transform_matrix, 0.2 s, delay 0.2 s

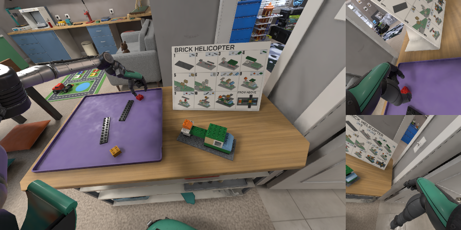R 390 -303 357, 0 0 -100, 100 -1 0, 96, tips 15 -12 123, 21 106 124, 4 106 125, -13 107 122, -28 104 102. L 640 434 72, -1 -1 -100, -87 50 1, 28, tips 15 -17 125, 15 -77 126, 7 -43 74, -10 -40 66, -21 -39 60. Base. Camera 180 32 459, 63 30 -71, 36 -93 -8
right matrix: 0.011 1.000 -0.003 0.390 1.000 -0.011 0.004 -0.303 0.004 -0.003 -1.000 0.357; gripper: 0.096; thumb: 0.015 -0.012 0.123; index: 0.021 0.106 0.124; middle: 0.004 0.106 0.125; ring: -0.013 0.107 0.122; little: -0.028 0.104 0.102
left matrix: -0.500 -0.866 -0.012 0.640 -0.866 0.500 -0.009 0.434 0.013 0.006 -1.000 0.072; gripper: 0.028; thumb: 0.015 -0.017 0.125; index: 0.015 -0.077 0.126; middle: 0.007 -0.043 0.074; ring: -0.010 -0.040 0.066; little: -0.021 -0.039 0.060
base: 0.000 0.000 0.000

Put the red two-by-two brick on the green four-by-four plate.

left matrix: -0.272 -0.962 -0.011 0.654 -0.962 0.272 -0.003 0.463 0.005 0.010 -1.000 0.058; ring: -0.010 -0.040 0.067; little: -0.021 -0.040 0.059
